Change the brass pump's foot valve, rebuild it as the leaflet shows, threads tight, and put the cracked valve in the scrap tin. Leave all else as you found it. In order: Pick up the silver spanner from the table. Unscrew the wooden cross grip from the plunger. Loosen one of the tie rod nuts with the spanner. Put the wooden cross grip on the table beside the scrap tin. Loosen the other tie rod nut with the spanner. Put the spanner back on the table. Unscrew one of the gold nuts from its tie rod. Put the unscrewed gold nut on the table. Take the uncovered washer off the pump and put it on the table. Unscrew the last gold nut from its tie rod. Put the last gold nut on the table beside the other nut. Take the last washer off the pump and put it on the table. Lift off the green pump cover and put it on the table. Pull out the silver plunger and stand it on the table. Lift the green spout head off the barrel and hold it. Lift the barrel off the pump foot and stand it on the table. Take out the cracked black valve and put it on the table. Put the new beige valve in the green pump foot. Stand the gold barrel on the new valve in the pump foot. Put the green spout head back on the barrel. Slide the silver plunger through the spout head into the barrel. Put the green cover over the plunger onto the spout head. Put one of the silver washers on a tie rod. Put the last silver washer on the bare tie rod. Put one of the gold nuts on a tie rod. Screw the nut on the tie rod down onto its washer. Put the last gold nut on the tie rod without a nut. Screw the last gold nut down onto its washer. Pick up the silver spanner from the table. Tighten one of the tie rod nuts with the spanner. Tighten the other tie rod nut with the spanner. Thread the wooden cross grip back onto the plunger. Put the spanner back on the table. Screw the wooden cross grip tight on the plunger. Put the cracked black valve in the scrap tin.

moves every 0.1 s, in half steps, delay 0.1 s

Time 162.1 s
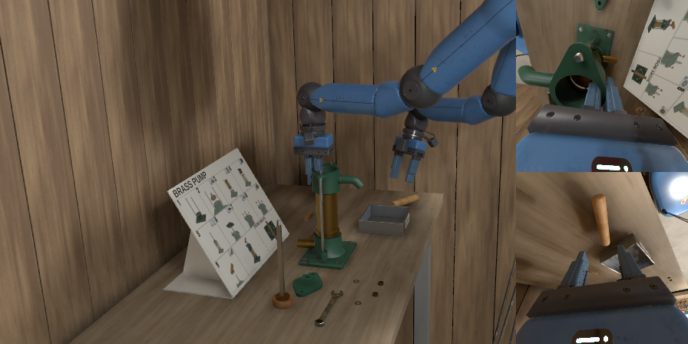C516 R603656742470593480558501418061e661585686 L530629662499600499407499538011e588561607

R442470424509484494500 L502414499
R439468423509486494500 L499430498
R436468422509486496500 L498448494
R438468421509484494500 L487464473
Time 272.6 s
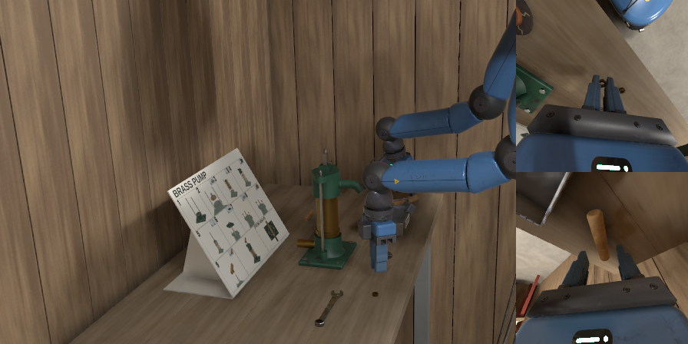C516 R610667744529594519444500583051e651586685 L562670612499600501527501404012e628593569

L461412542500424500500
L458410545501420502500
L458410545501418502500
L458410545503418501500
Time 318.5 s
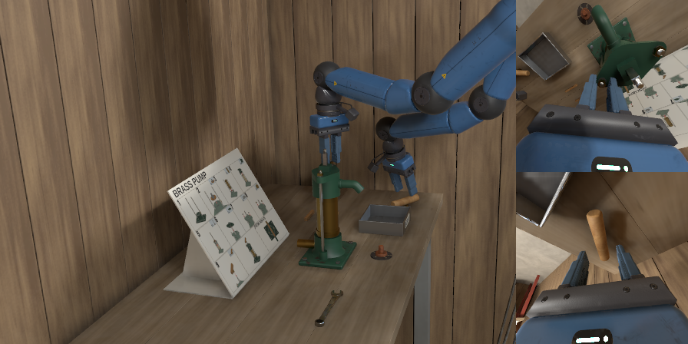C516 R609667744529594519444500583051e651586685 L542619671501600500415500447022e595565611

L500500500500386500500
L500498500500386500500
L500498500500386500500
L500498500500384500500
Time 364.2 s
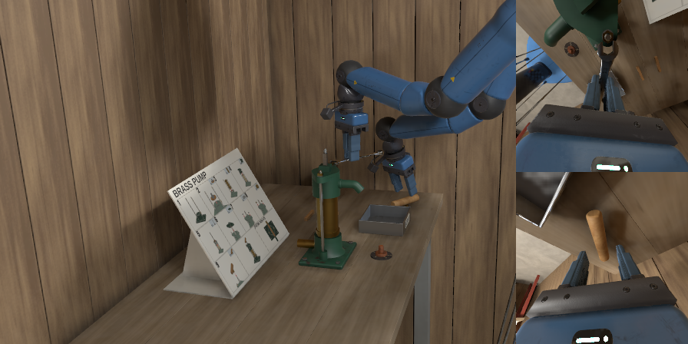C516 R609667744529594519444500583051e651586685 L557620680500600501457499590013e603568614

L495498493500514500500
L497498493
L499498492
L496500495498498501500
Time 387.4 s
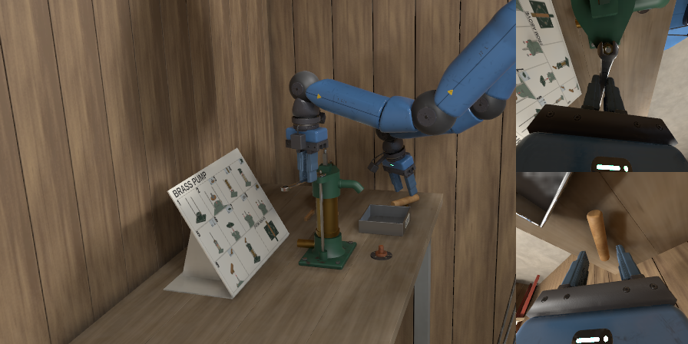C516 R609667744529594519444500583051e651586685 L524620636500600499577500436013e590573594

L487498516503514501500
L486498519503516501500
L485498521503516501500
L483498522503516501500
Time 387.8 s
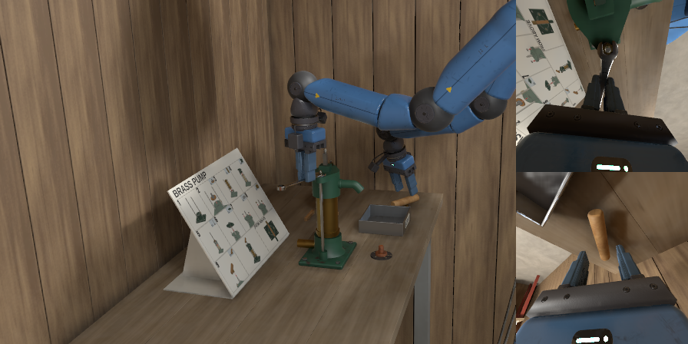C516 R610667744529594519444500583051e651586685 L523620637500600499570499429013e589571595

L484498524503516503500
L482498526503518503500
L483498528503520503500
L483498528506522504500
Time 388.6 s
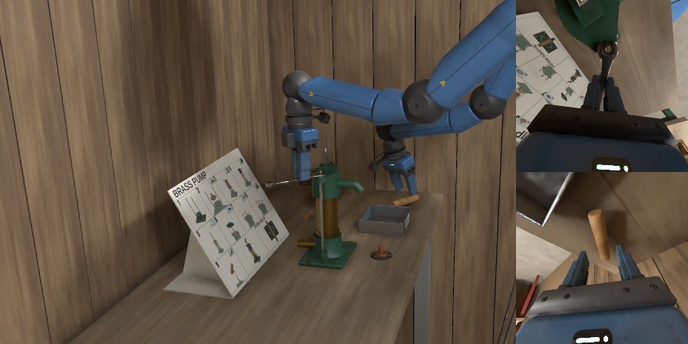C516 R610667744529594519444500583051e651586685 L520620640500600498547498412013e586567598

L490496534506524504500
L492496533506524504500
L492498533505524502500
L494498535505524502500
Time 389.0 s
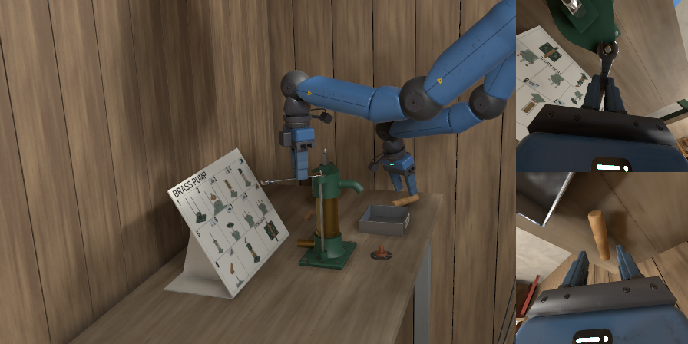C516 R609667744529594519444500583051e651586685 L519620642500600498531498405013e585565599

L494496535505524502500
L497498536505524502500
L499498535505524502500
L500498537505524502500
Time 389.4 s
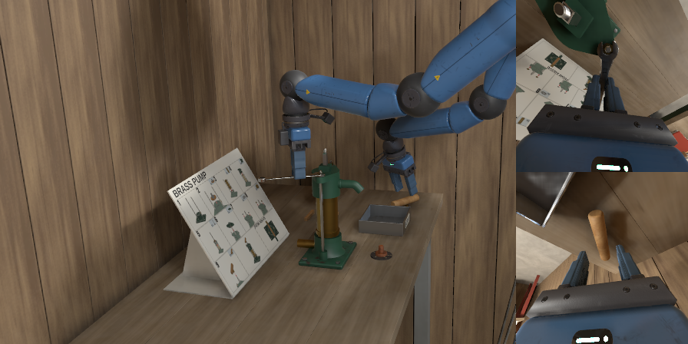C516 R609667744529594519444500583051e651586685 L519620645500600498515498401013e584564601

L501498536507524501500
L503498535507524501500
L504498537506526500500
L506498536506526500500
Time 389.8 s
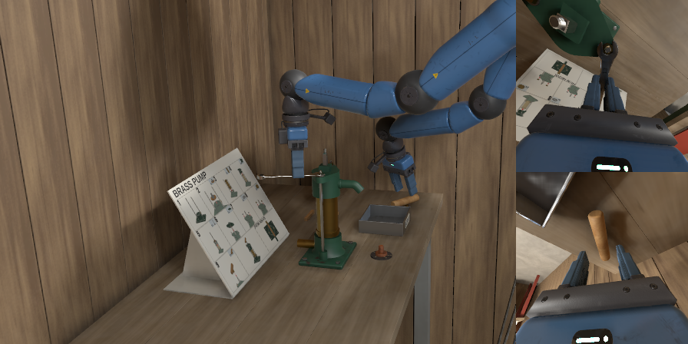C516 R609667744529594519444500583051e651586685 L518620647499600498499498400013e583562602

L508498536506526500500
L510498535506526500500
L510498535506526500500
L512498536506526500500
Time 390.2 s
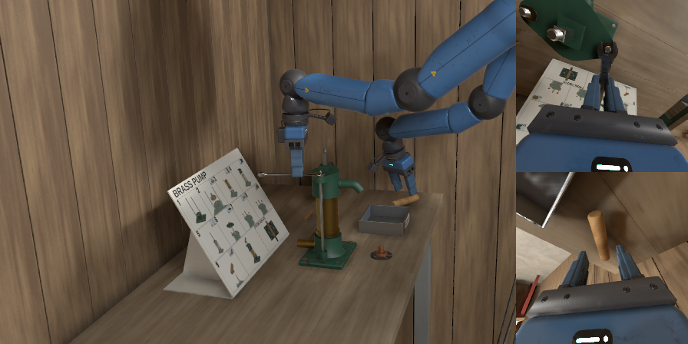C516 R609667744529594519444500583051e651586685 L518620650499600498481498402013e583561603

L514498535506526500500
L516498535506526500500
L518498534506526498500
L518498534506526498500
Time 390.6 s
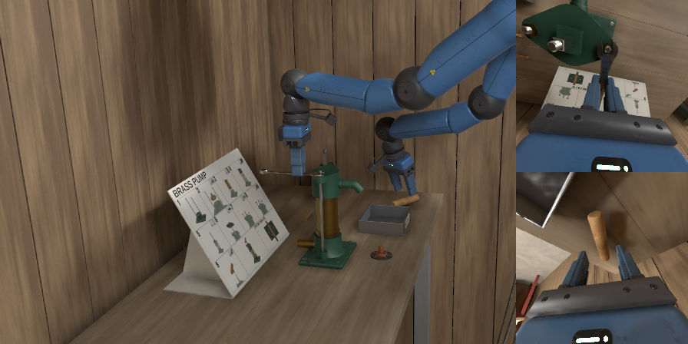C516 R609667744529594519444500583051e651586685 L519620652499600499465498406013e583561605

L520498533506526498500
L521498532506526498500
L523498530506526498500
L524498529506526498500
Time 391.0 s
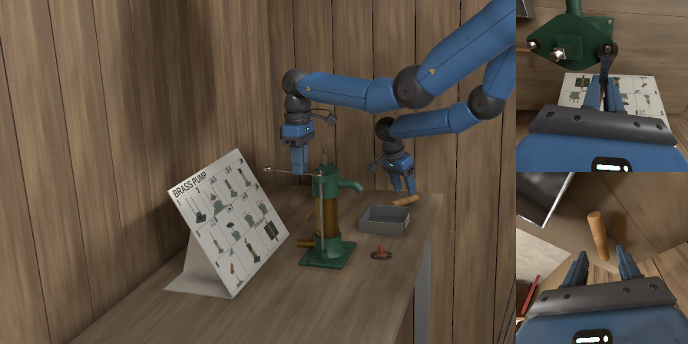C516 R609667744529594519444500583051e651586685 L520620654499600499449498414013e584560606

L524500529504528499500
L526500528504528499500
L528500528505528496500
L530500527505528496500
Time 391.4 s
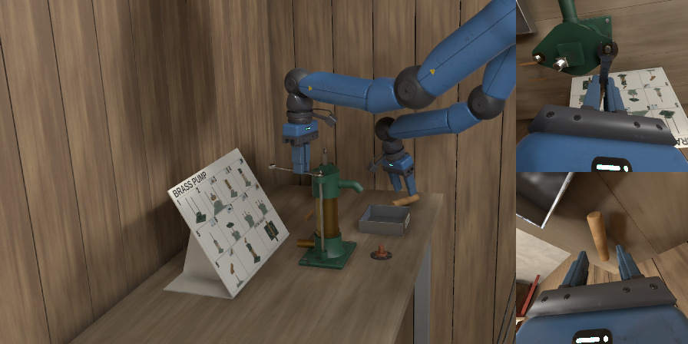C516 R609667744529594519444500583051e651586685 L521620656498600499436498424013e585560607

L529500525505528496500
L531500524505528496500
L533500523503528497500
L532500522503528497500
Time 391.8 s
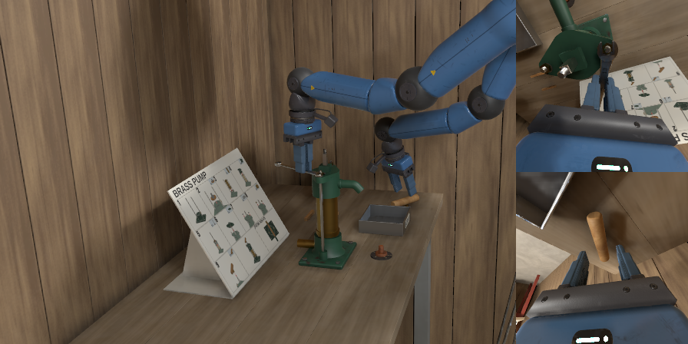C516 R609667744529594519444500583051e651586685 L523620658498600500423498436013e586561607

L533500519504524494500
L533500517504522494500
L533500517502524495500
L535500516502524495500
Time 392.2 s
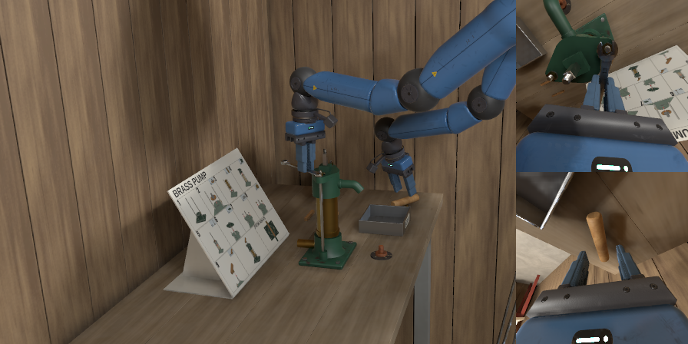C516 R609667744529594519444500583051e651586685 L524620659498600500415498447013e587562607

L534500515502522495500
L534502515502518495500
L530502512502514495500
hold
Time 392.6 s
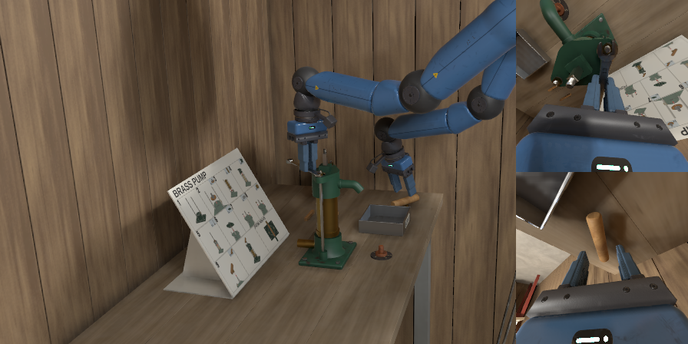C516 R609667744529594519444500583051e651586685 L526620660498600500410498457013e588563607

L528502510
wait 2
L520500507502500495500
L512500504502496495500
L506500500502492495500
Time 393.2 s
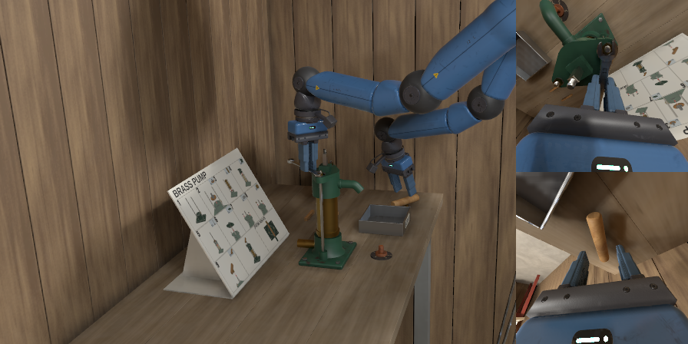C516 R609667744529594519444500583051e651586685 L526620660498600500409498458013e588563607

L501498497500490496500
L502498499500492496500
hold
L504498500
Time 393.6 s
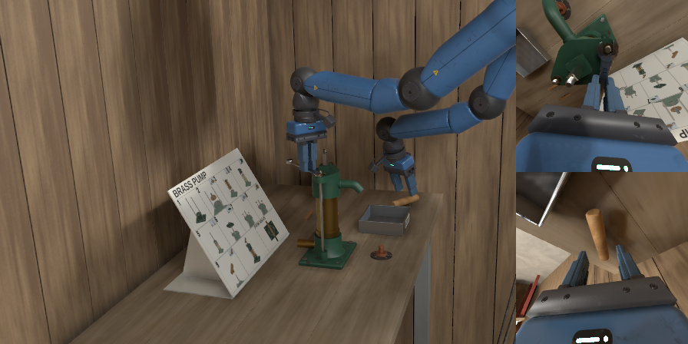C516 R610667745529594519445500583051e651586685 L525620660499600501411500454013e586562607

hold
hold
L497498508
L488498518
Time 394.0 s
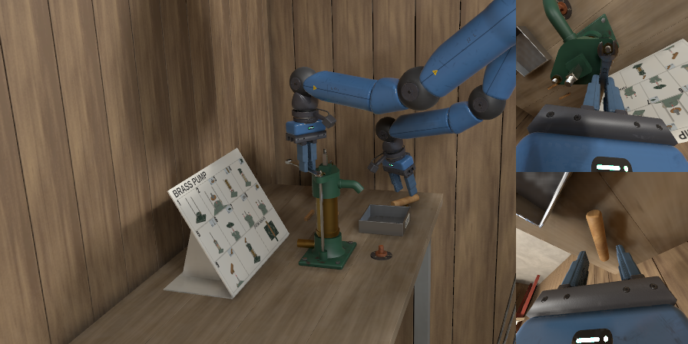C516 R609667745529594519444500583051e651586685 L525620660500600501412500453013e586561607

L481494523
L479492523500498500500
L480488514501490502500
L480484499501478502500
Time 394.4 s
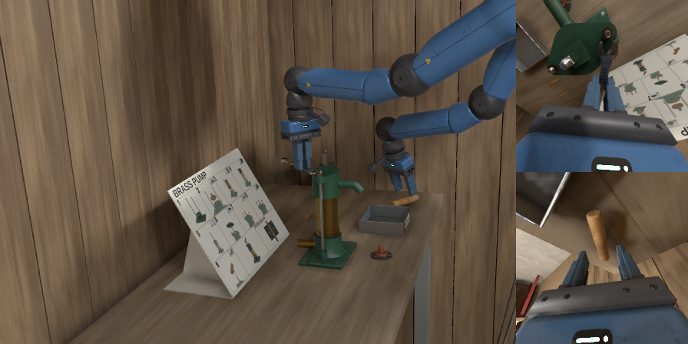C516 R609667744529594519444500583051e651586685 L522619664500600501412501452013e582553611

L475488475500456500500
L469492454500434500500
L466496441502420499500
L469500437500414500500
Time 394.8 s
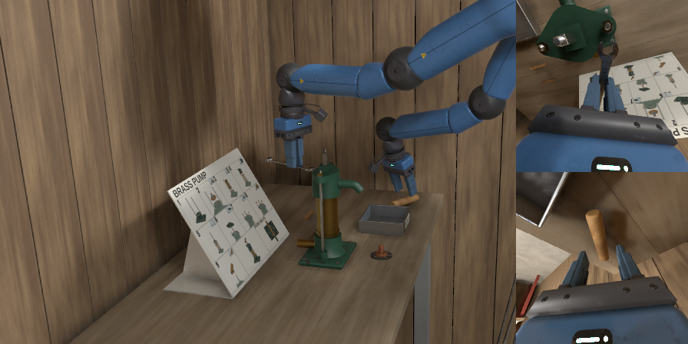C516 R609667745529594519444500583051e651586685 L516617660499600501432500427013e579551610

L473502444500420500500
L480504456500432500500
L493504473500454500500
L507506486500474500500
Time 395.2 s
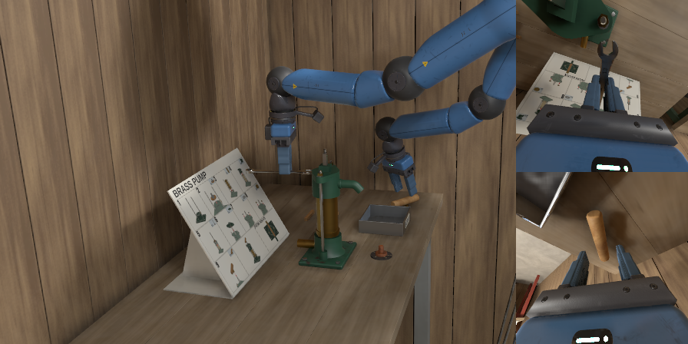C516 R609667744529594519444500583051e651586685 L510618648499600501484501401013e577555603

L517510495500488500500
L520510501
L514506503
hold
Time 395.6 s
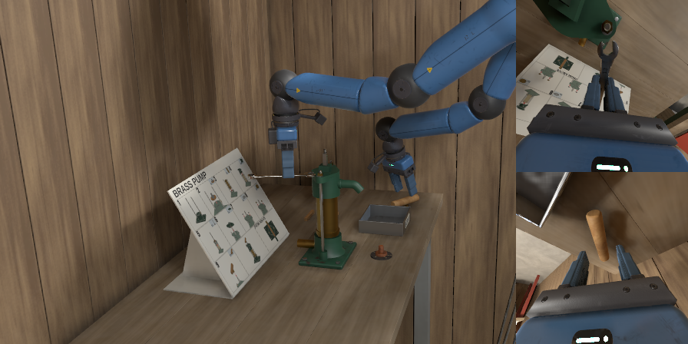C516 R609667744529594519444500583051e651586685 L513620646499600501497501400013e580559601

hold
hold
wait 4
L503500501497502499500
L506500500
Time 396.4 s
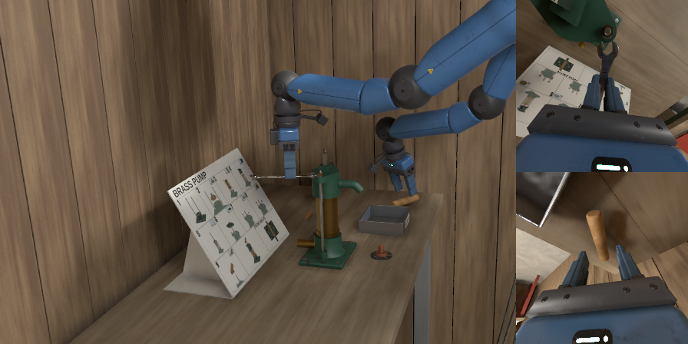C516 R609667744529594519444500583051e651586685 L513620646500600501497501400013e580560601

L507498501
L507498501500496500500
L507498501500492500500
L506500500500498500500
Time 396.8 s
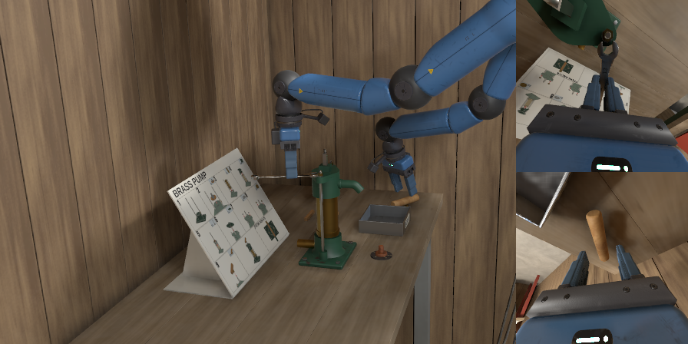C516 R609667744529594519444500583051e651586685 L514620647500600500497500400013e580560602

L509500501500510500500
L510498503500514500500
L507498506
L505498507
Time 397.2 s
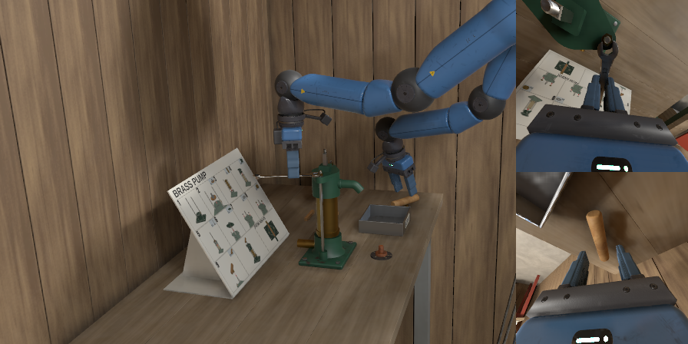C516 R609667744529594519444500583051e651586685 L516620647500600500493500400013e582561602

L503498501500496500500
L505498496502490499500
L505498491502488499500
L505500491500490500500
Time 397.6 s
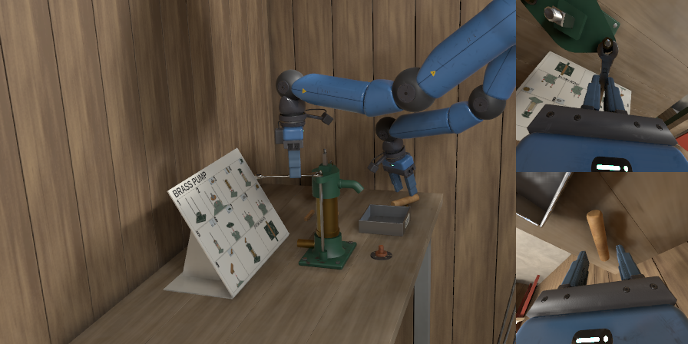C516 R609667744529594519444500583051e651586685 L517620647500600500495500400013e582562602

L506500498498498501500
L506498504498508501500
L505498507500510500500
L506498504
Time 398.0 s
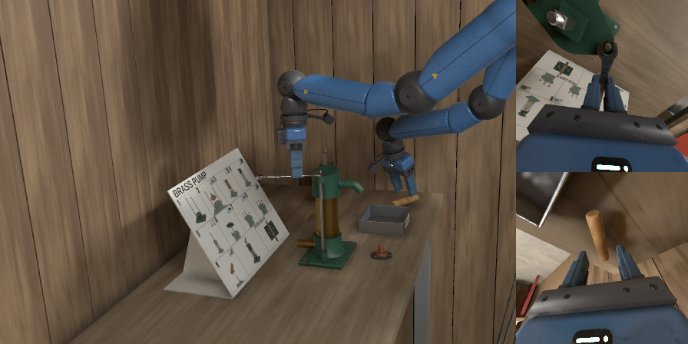C516 R609667745529594519444500583051e651586685 L518620647500600499497499400013e583563601

L507498501500498500500
hold
hold
hold
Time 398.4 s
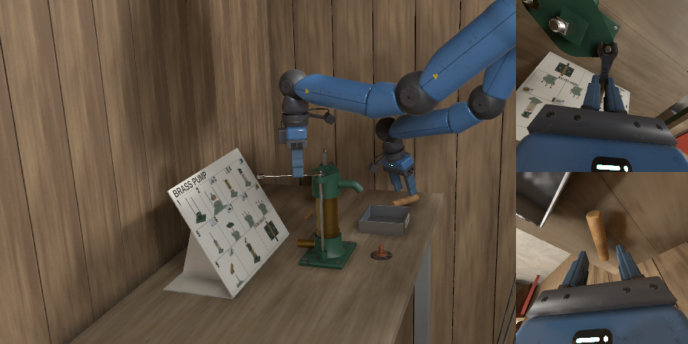C516 R609667744529594519444500583051e651586685 L518620647500600499496499400013e584563601

L503500501500502500500
L502500506500506500500
L504498509500510500500
L503498512500512500500
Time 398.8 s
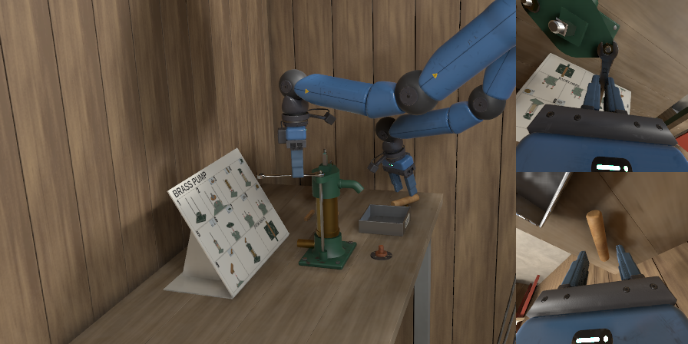C516 R609667744529594519444500583051e651586685 L518620648500600499493499400013e583563602

L504498516502514499500
L504498520502518499500
L505498524502522499500
L506498526503524501500
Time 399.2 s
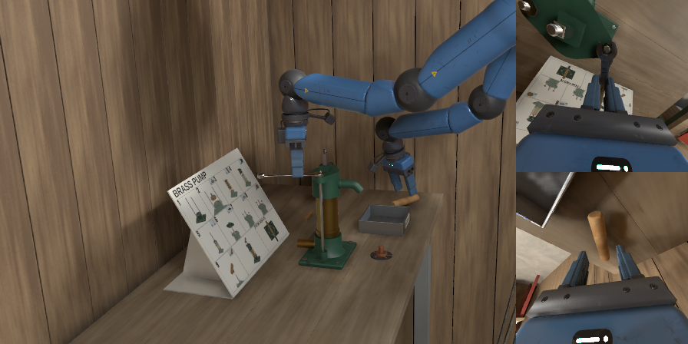C516 R609667744529594519444500583051e651586685 L518620648500600498488498401014e583561603

L507498529504524500500
L508498531504524500500
L509498533504526500500
L511498532504526499500
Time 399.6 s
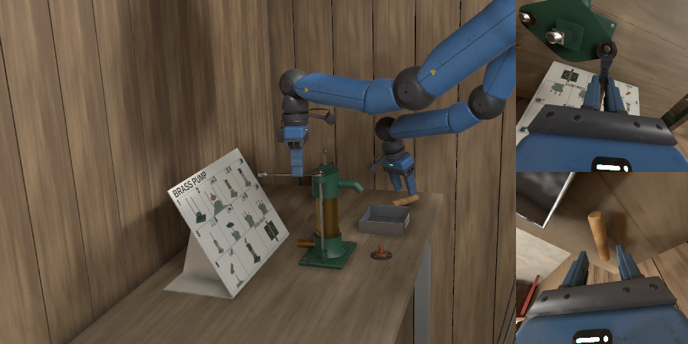C516 R609667744529594519444500583051e651586685 L518620650500600498477498403014e583561604

L511500532504526499500
L513500532504526500500
L513498532506526500500
L515500533506526498500
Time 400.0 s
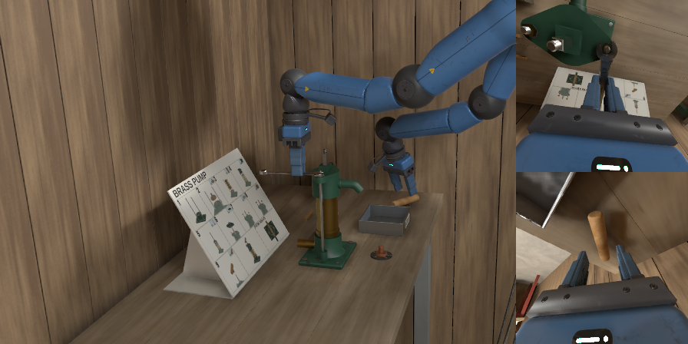C516 R609667744529594519444500583051e651586685 L519620652499600497465497406014e583560605

L515500533506526498500
L517500532506526498500
L517500532504526499500
L519500531504526499500
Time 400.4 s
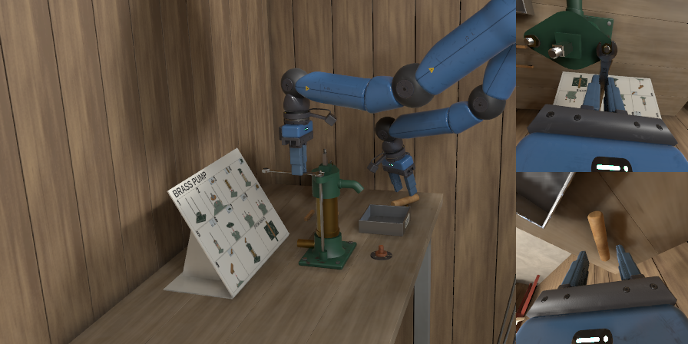C516 R609667744529594519444500583051e651586685 L519620653499600497454497411014e583559606

L521500530506526498500
L521500530506526498500
L523500530506526498500
L523500530506528498500
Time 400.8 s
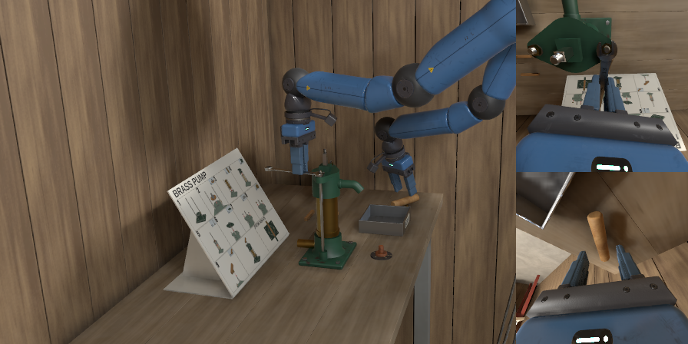C516 R609667744529594519444500583051e651586685 L520620655499600497444497417014e583559607

L524500529506528498500
L524500527506528498500
L526500526506528498500
L526500526503528497500
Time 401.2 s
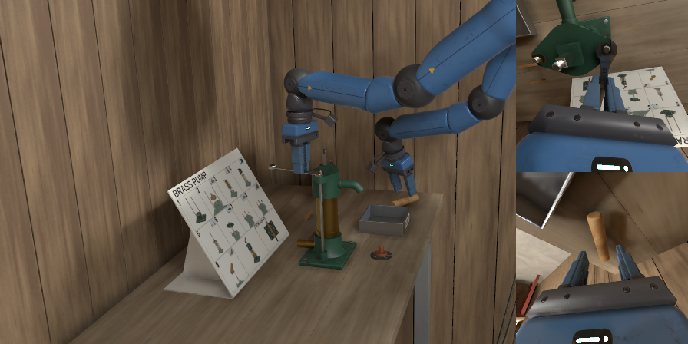C516 R609667744529594519444500583051e651586685 L521620656498600498435497424014e584560607

L527500526503528497500
L529500525505528496500
L529500525505528496500
L530500522503528497500
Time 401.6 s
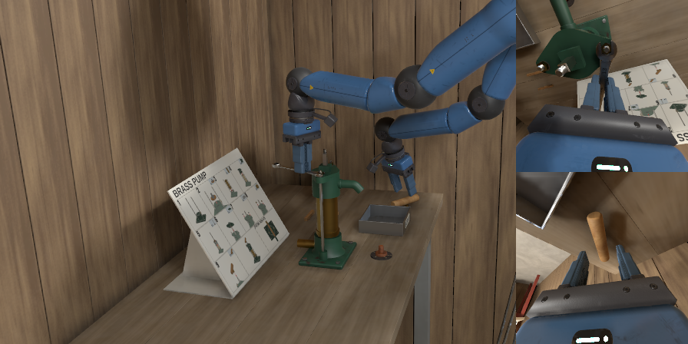C516 R609667744529594519444500583051e651586685 L522620657498600498426497433014e585560607

L530500522503528497500
L532500522505530496500
L534500521504530494500
L533500519502530495500
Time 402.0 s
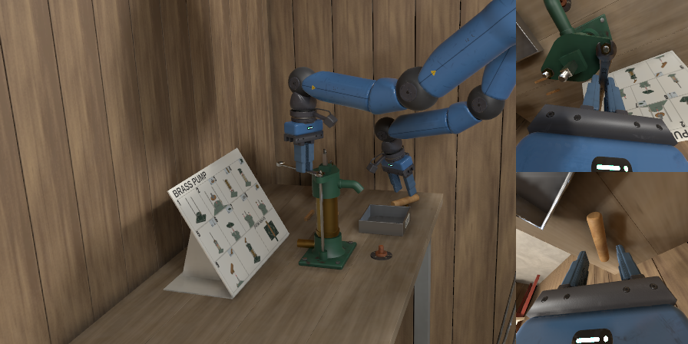C516 R609667744529594519444500583051e651586685 L523620658497600499419497442014e586561607

L536500520502530495500
L539502521502532495500
L541502522501534493500
L510494504500500500500
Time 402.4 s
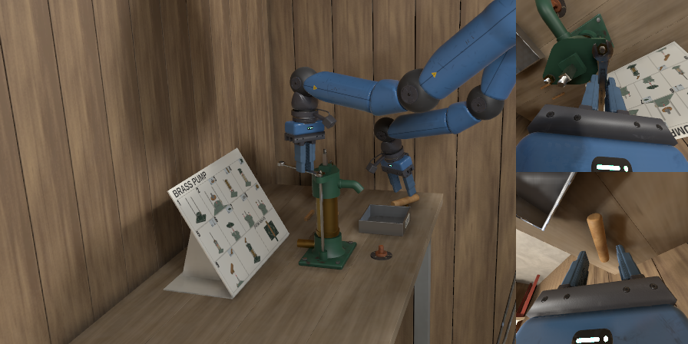C516 R608667744529594519444500583051e651586685 L524620658496600498413496451017e587562607

L509494505500492500500
hold
hold
hold
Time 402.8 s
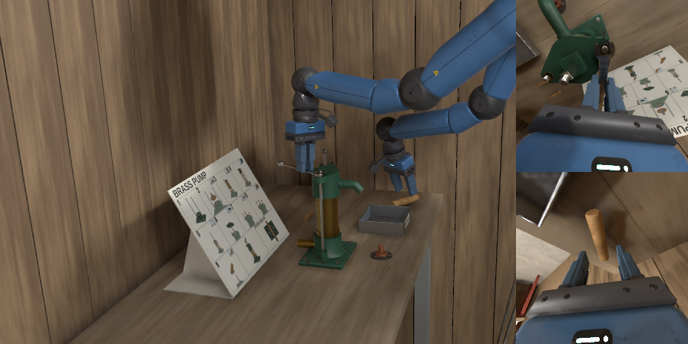C516 R610667745529594519445500583051e651586685 L523620658494600497417493445015e587562607

hold
L513494506502506495500
L510494504503498492500
L509494501505494491500
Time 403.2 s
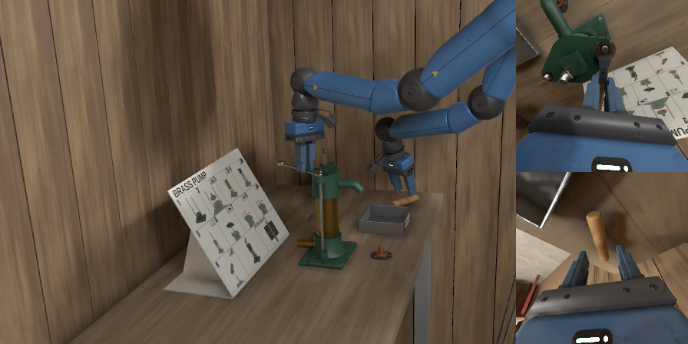C516 R609667744529594519444500583051e651586685 L523620658496600498417495444015e587562607

L508496499503494492500
L508496499502496495500
hold
hold
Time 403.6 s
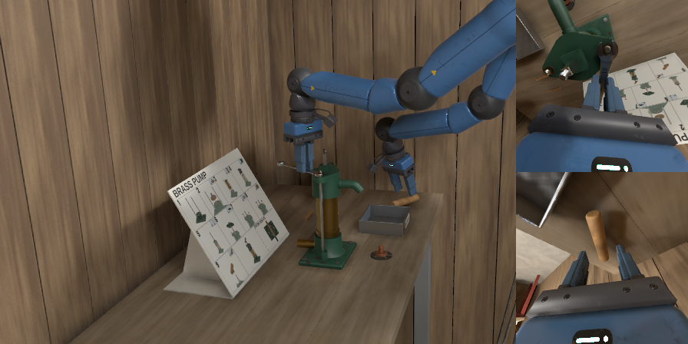C516 R609667745529594519444500583051e651586685 L523620658499600501421500438013e586561606

L507496495499492496500
L503496490498482494500
hold
hold
